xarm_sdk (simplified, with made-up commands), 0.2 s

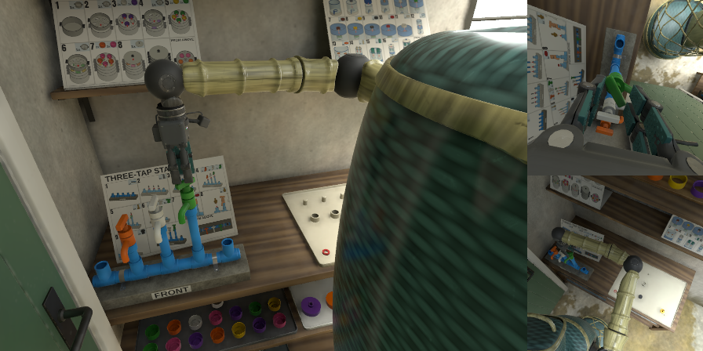R 580 318 372, 0 0 -100, -98 19 0, 40. Base. Camera -123 317 722, 84 -26 -48, -31 -95 -4
arm.set_servo_cartesian([579.8, 318.2, 371.6, -180.0, 0.0, -100.8])
arm.set_gripper_position(305)
base.move(0.0, 0.0, 0.0)

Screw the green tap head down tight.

arm.set_servo_cartesian([579.8, 318.3, 372.1, -180.0, 0.0, -76.1])
